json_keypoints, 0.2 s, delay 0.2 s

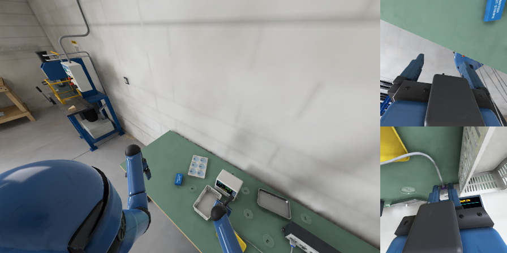R 500 -21 875, 58 -13 -80, 23 97 0, 24. L 385 511 1032, 0 0 -100, 0 -100 0, 94. Base. Camera 107 37 1784, 71 34 -62, 43 -90 0
{"right": {"points": [430.7, -5.8, 971.8, 495.5, -42.8, 875.3, 505.4, -0.1, 875.5]}, "left": {"points": [385.3, 511.4, 1152.2, 385.3, 454.3, 1032.2, 385.3, 568.3, 1032.2]}, "base": [0.0, 0.0, 0.000]}

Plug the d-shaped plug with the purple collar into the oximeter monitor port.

{"right": {"points": [470.9, -15.5, 975.2, 518.3, -36.7, 866.5, 522.7, -16.7, 866.5]}, "left": {"points": [385.9, 511.6, 1151.9, 385.9, 454.6, 1031.9, 385.9, 568.6, 1031.9]}, "base": [-0.1, -0.1, 0.000]}
